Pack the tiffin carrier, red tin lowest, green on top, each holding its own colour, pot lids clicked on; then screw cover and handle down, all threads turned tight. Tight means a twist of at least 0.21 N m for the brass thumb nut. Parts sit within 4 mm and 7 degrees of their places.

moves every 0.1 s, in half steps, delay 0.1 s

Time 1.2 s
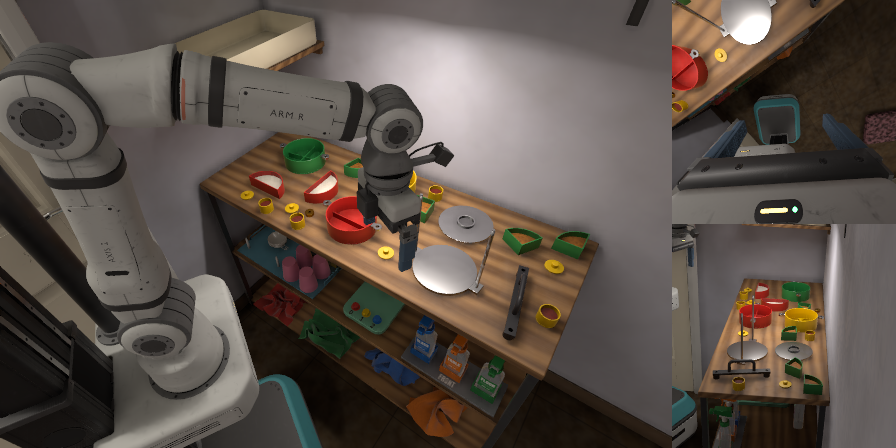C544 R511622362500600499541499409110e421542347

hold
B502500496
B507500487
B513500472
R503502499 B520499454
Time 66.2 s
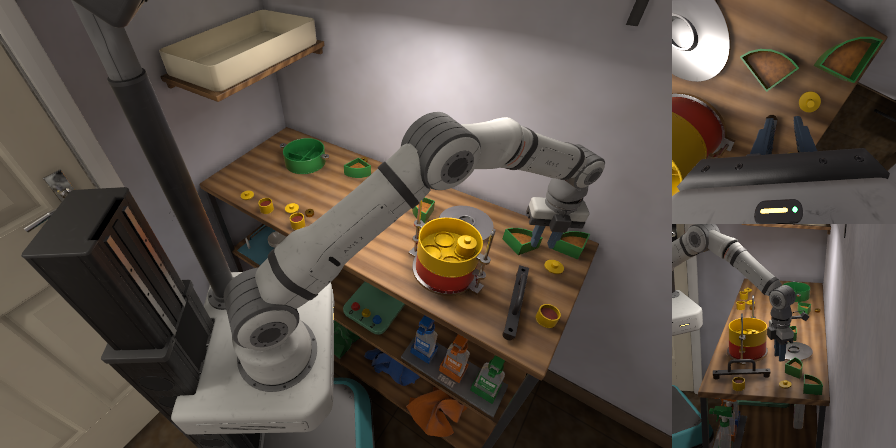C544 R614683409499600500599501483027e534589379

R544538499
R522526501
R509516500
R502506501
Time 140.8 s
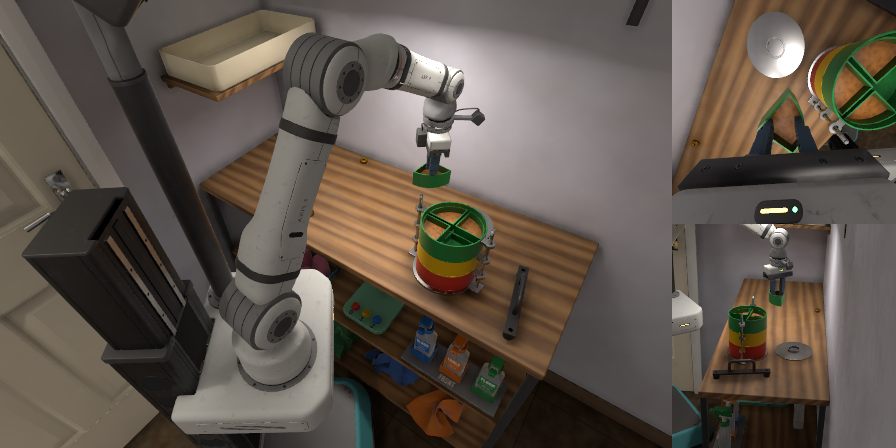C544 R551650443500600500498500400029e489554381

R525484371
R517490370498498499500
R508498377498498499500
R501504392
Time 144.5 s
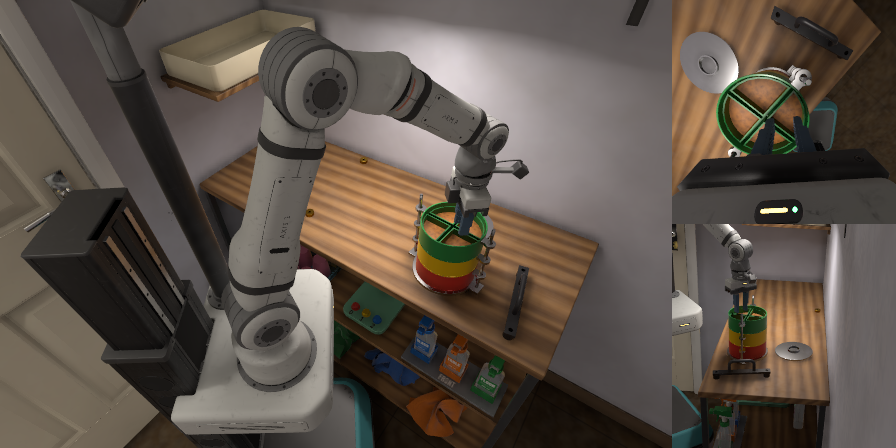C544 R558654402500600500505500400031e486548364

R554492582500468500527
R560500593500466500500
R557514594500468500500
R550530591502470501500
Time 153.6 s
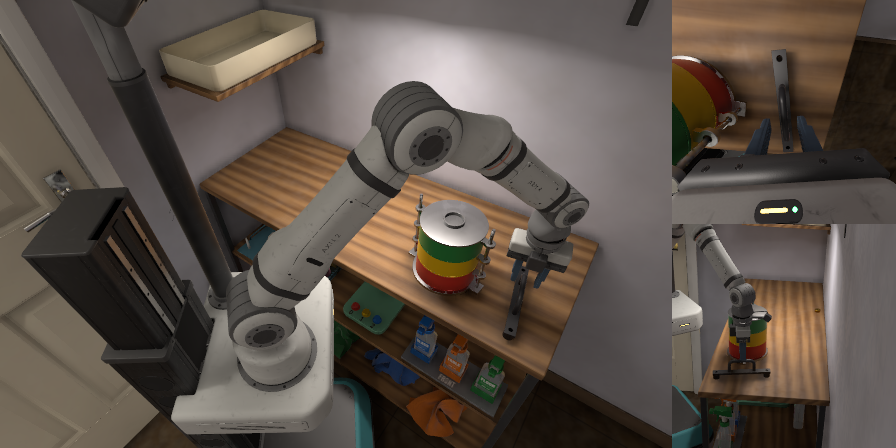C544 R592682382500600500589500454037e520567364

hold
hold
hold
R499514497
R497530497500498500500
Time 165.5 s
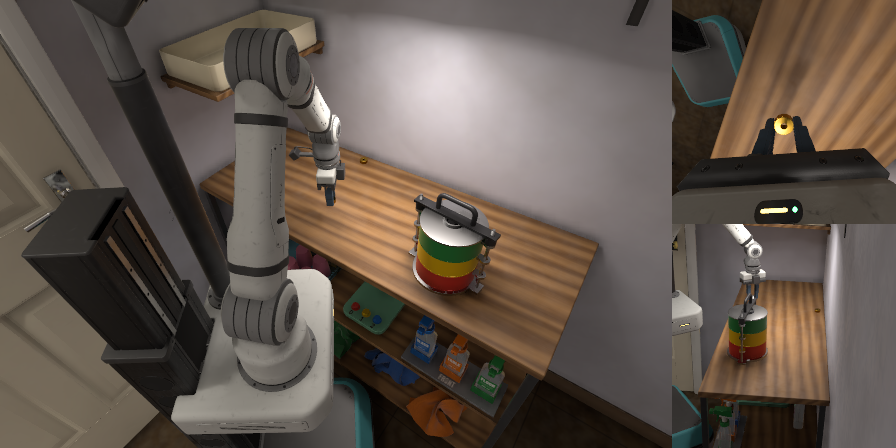C544 R487677458499600501508500600025e468552391

R595432441499480497500
R595432441501480498500
R595434441500480500500
R597434442498482499500
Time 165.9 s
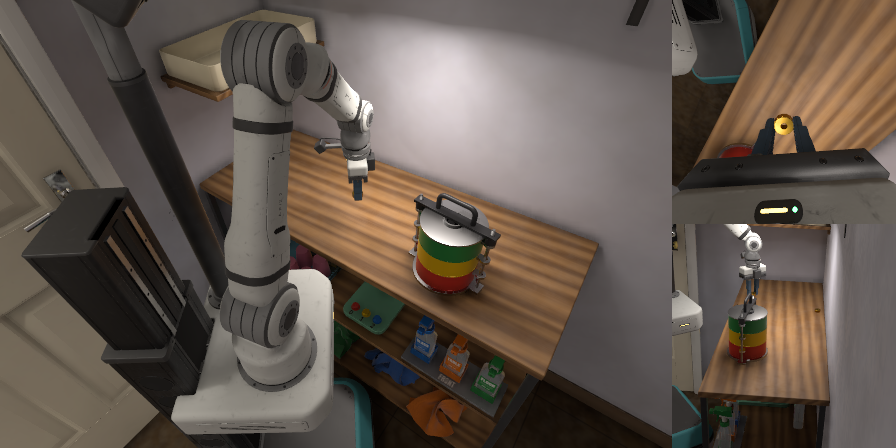C544 R506663446500600501494499600025e472548378

R597434442498480499500
R594434443499480497500
R591438446501482498500
R582446452500484500500
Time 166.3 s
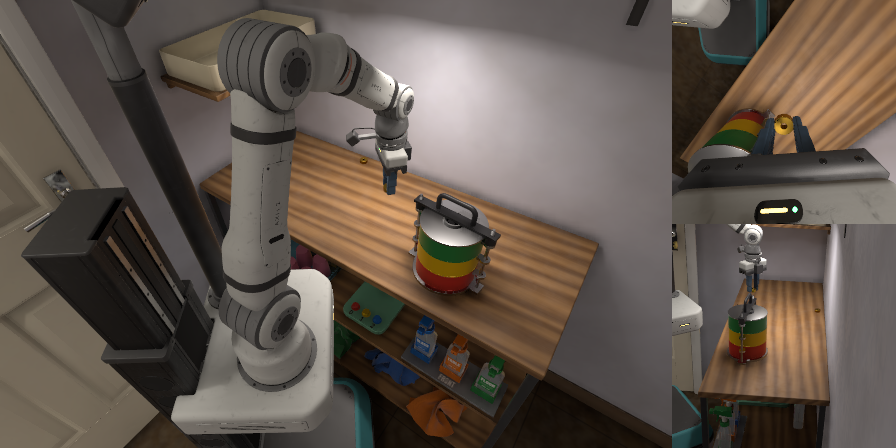C544 R526650434500600500481500598025e474546370

R562460462498488499500
R544474473498492499500
R526484485
R515492491500496500500
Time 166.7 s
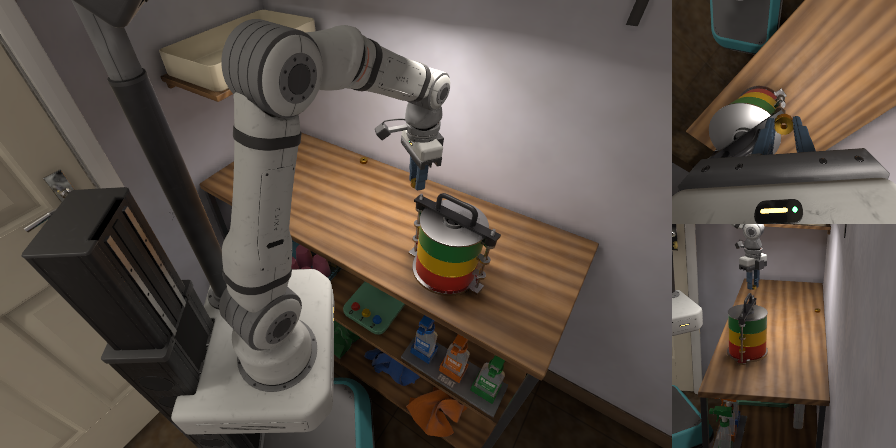C544 R538642427500600500473500596025e476546368

hold
hold
hold
R502516501
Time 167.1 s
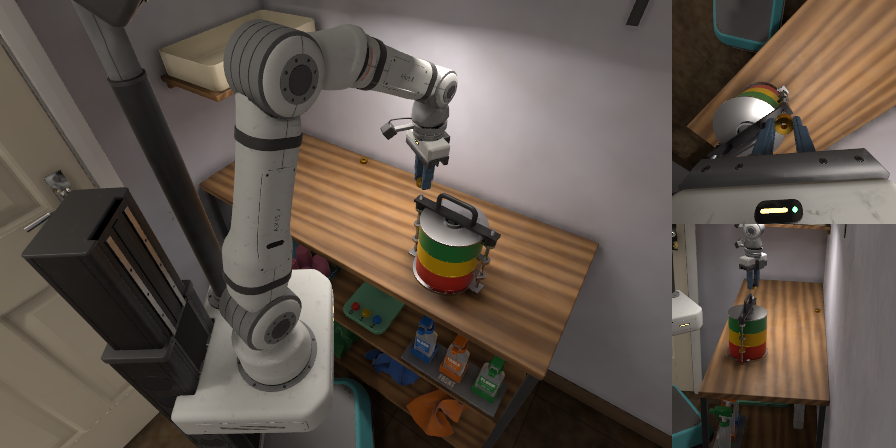C544 R539642426500600500472500596025e476546368

R502530501
R502538501
R500532500
R501524498
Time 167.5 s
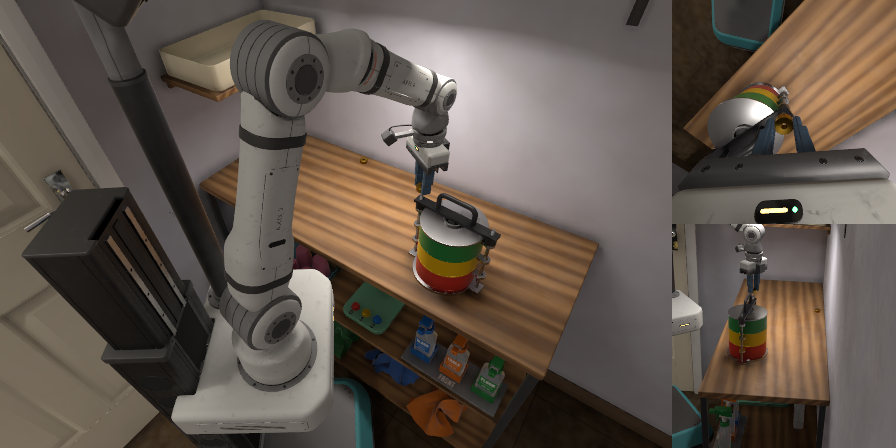C544 R539647426500600500472500596025e478547370

R500516500
hold
R500502500
hold
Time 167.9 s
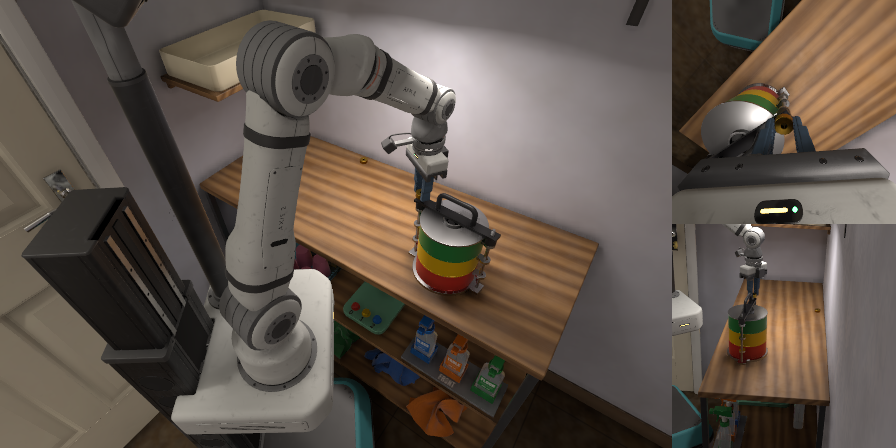C544 R539650426500600500472500596025e479547370

hold
R500504500
R500510500500508500500
R500510500500544500500
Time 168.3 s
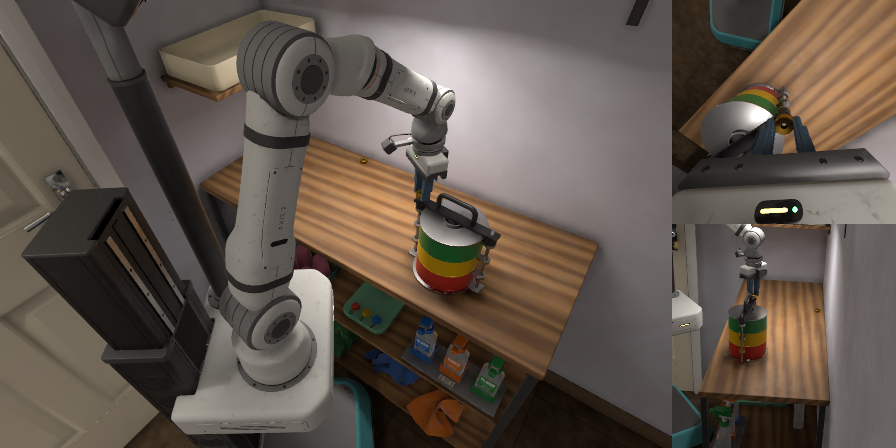C544 R539651426500600500474500596025e479547371

R500504500500584500500
R501504498500608500500
R501504498500614500500
R501504498500614500500
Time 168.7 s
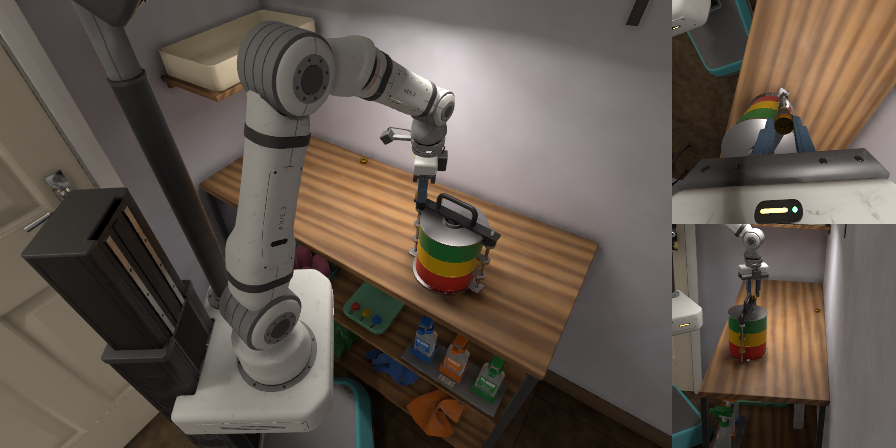C544 R539651426500600500539500592025e479547371

R500504500500612500500
R500504500499612502500
R501504498499614502500
R501504498499614502500
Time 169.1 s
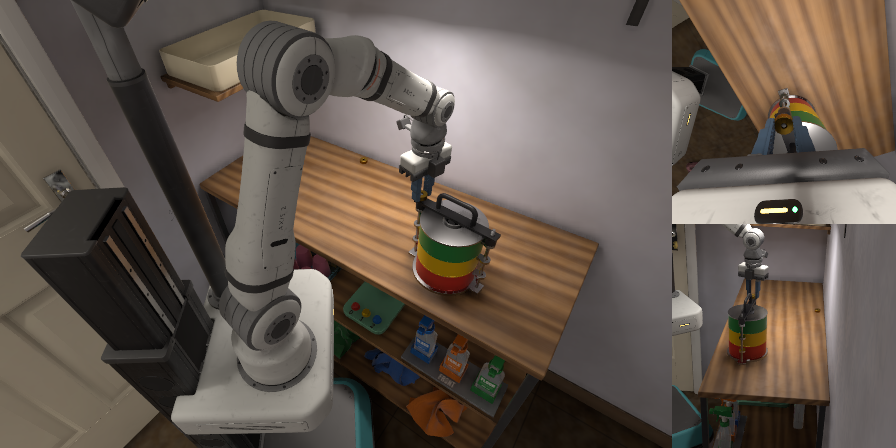C544 R539651426500600500588500547025e479547371

R501504498499614502500
R501502498499614502500
R501502498499614502500
R500502500499614502500
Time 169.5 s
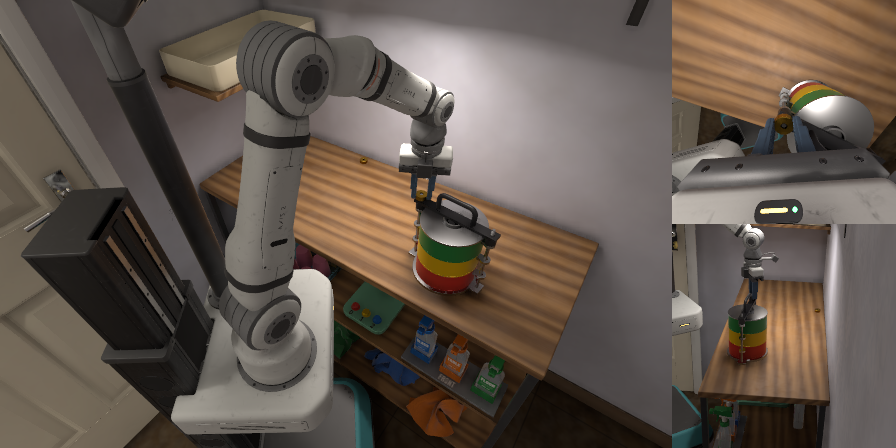C544 R539651426500600500595500470025e479547371

R500502500499614502500
R500502500499614502500
R501502498499612502500
R501502498499612502500
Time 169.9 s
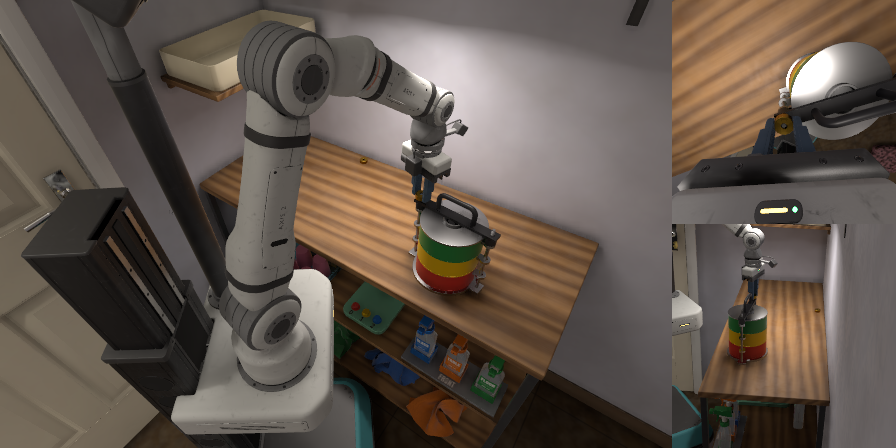C544 R539652426500600500536500407025e479547371

R501502498500614500500
R501502498500614500500
R501502498499612502500
R501502498499612502500
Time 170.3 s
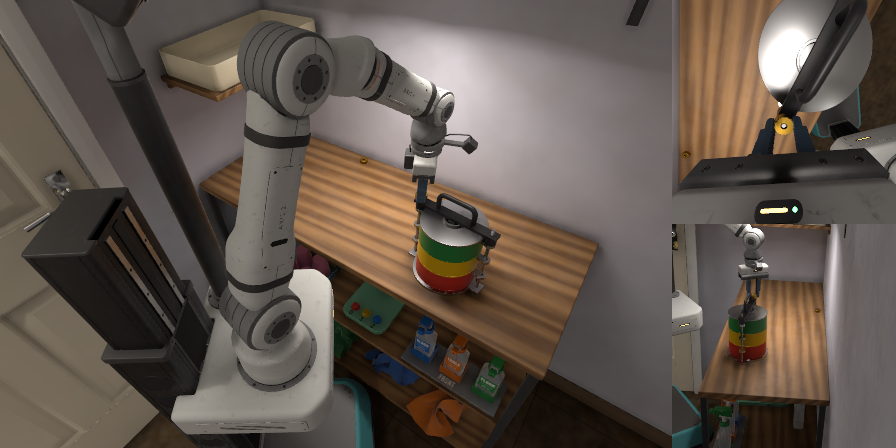C544 R539652426500600500469500405025e479547371

R501502498500614500500
R501502498500614500500
R501502498499612502500
R501502498499612502500
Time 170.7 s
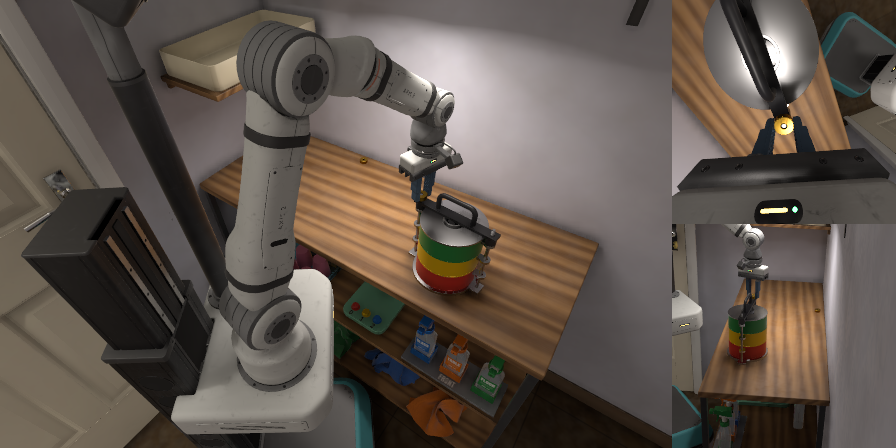C544 R539652426500600501407500464025e479547371

R501502498499614502500
R501502498499614502500
R501502498499606502510
R501502498499568502500
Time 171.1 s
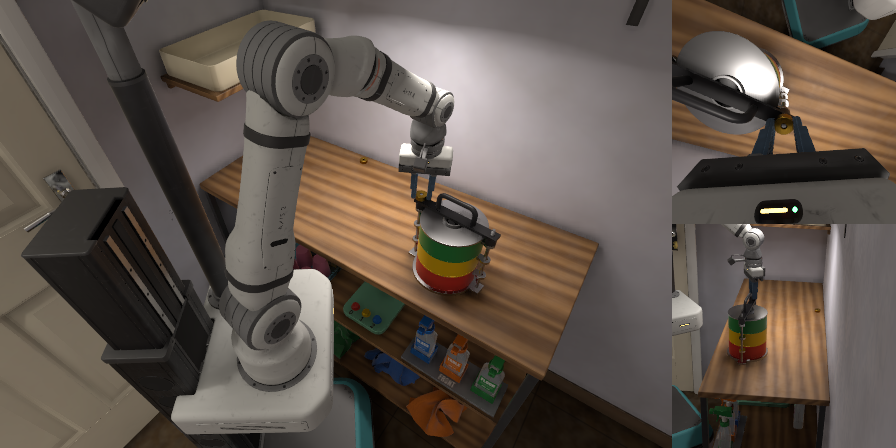C544 R539652426501600500408500540025e479547371

R501502498499528502500
R500500500
R499498502500494500500
R500500500500456500500
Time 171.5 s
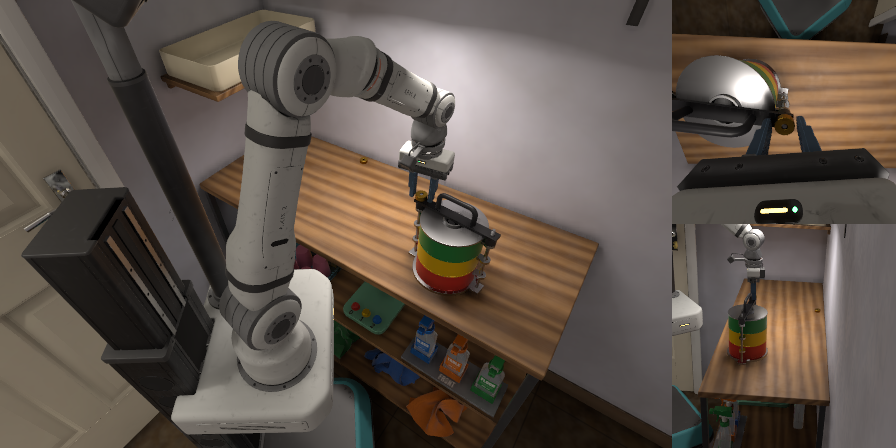C544 R539652426500600500413500550035e480547371

R500500500500414500500
R500500500500390500500
R500500500500386500500
R498500499500384500500
